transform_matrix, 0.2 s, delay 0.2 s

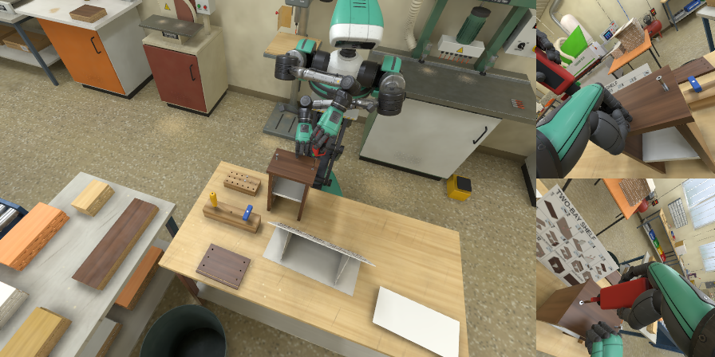R 562 10 484, 3 -32 -95, 100 4 2, 31, tips 11 26 123, 28 74 125, 1 71 125, -12 60 120, -27 66 109. L 515 -76 335, 31 6 -95, -92 -24 -32, 0, tips 21 -44 80, 17 -51 125, 6 -44 75, -10 -40 66, -22 -39 60. Base. Camera 1312 44 1209, -58 -18 -80, -33 94 3
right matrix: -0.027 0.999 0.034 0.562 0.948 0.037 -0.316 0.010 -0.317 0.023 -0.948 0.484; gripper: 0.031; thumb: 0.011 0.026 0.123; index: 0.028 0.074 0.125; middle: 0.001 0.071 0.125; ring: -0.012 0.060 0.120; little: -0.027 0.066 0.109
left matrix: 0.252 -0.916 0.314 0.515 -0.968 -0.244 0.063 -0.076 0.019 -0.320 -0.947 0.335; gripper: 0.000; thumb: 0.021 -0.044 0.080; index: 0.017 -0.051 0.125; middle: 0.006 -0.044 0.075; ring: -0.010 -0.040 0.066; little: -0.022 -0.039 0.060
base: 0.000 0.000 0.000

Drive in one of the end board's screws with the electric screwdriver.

right matrix: 0.000 1.000 0.009 0.566 0.945 0.003 -0.328 0.008 -0.328 0.009 -0.945 0.478; gripper: 0.016; thumb: 0.030 0.075 0.095; index: 0.020 0.033 0.109; middle: 0.004 0.052 0.117
left matrix: 0.253 -0.922 0.292 0.519 -0.967 -0.243 0.071 -0.074 0.005 -0.301 -0.954 0.320; thumb: 0.022 -0.045 0.080; index: 0.016 -0.058 0.126; ring: -0.010 -0.041 0.066
